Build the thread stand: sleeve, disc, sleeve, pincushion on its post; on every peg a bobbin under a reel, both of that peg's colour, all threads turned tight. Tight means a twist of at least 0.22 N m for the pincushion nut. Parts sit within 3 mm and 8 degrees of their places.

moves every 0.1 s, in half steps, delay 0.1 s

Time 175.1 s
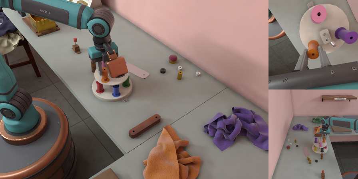C543 R472670461500600500590500544029

hold
hold
R497498501
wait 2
R497496501500500500523
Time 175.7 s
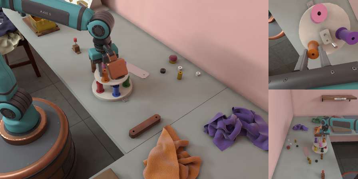C543 R472671461500600500590500543029

hold
hold
R497494501
R497486501
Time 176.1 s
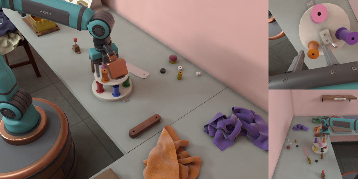C543 R472671461500600500590500544052

R497470501
R498442499
R497416501500500500494
R494404508500496500500
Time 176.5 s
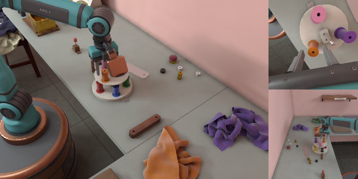C543 R472667461500600500590500544052

R488408519500488500500
R479432539500474500500
R471464559500458500500
R462498580500440500500
